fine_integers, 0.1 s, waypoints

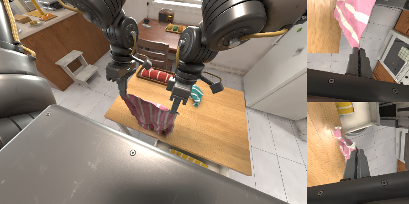R 307 22 1191, -34 2 -94, -94 -1 34, 2. L 306 233 1192, -34 4 -94, -94 -1 34, 2. Base. Camera 115 26 1520, 50 20 -84, 37 -93 0
30677,2180,119129,20438,-20305,-3802,226,30604,23348,119169,20512,-20453,-3994,180,0,0,0

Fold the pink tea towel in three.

32634,1928,116006,20569,-20421,-3236,105,32591,23110,116050,20679,-20655,-3661,0,16,0,-1
